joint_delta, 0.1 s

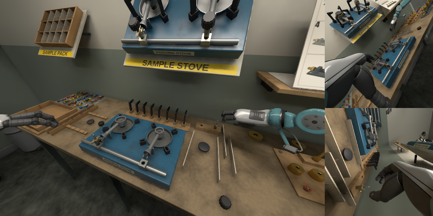R joints 95 80 -82 111 105 -26 -62, 590 -306 126, 68 2 -73, 26 92 27, 37, tips 15 21 125, 21 72 125, 4 73 125. L joints 123 105 -88 118 124 -66 -35, 410 384 186, 18 -19 -96, -65 72 -26, 96, tips 16 36 106, 21 -130 107, 4 -130 108. Torso joints 185. Base. Head 0 33. Camera 212 0 438, 84 0 -54, 0 -100 0

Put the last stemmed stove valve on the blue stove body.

R549411429458278509671501t500500500i500500500m500500500 L500501500500501500499500t499500501i500500500m500500500 B500500500 E499500
